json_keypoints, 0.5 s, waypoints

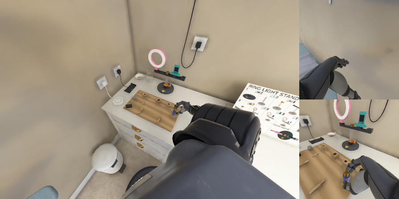R 286 -471 98, 41 33 -85, 64 -77 0, 31, tips 15 24 124, 24 70 125, 7 70 125, -10 40 66, -21 39 60. L 428 501 429, 76 -21 -61, -26 -96 0, 96, tips 15 12 123, 21 -106 124, 4 -106 125, -13 -107 122, -28 -104 102. Base. Head -42 49. Camera 108 -52 703, 48 -43 -76, -67 -74 0
{"right": {"points": [236.8, -511.0, 199.8, 269.3, -451.3, 97.7, 302.0, -490.4, 97.9], "thumb": [15.2, 24.1, 123.9], "index": [23.8, 70.0, 125.1], "middle": [6.9, 70.0, 125.1], "ring": [-10.0, 40.0, 65.6], "little": [-21.4, 39.1, 59.8]}, "left": {"points": [336.2, 525.4, 502.7, 412.3, 444.6, 428.9, 442.8, 556.5, 428.9], "thumb": [15.0, 12.0, 123.1], "index": [21.1, -105.7, 124.2], "middle": [4.0, -106.2, 125.3], "ring": [-12.5, -106.9, 121.5], "little": [-28.1, -104.4, 102.2]}, "base": [0.0, 0.0, 0.000], "head": [-0.732, 0.863]}

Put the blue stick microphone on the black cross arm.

{"right": {"points": [239.8, -508.2, 193.2, 273.7, -449.9, 91.1, 304.3, -486.6, 91.5], "thumb": [15.1, 26.5, 123.9], "index": [23.5, 67.4, 125.2], "middle": [6.3, 66.4, 125.0], "ring": [-10.1, 40.2, 65.7], "little": [-20.7, 38.7, 59.8]}, "left": {"points": [336.3, 525.4, 502.7, 412.4, 444.6, 428.9, 442.9, 556.5, 428.9], "thumb": [15.0, 11.9, 123.1]}}
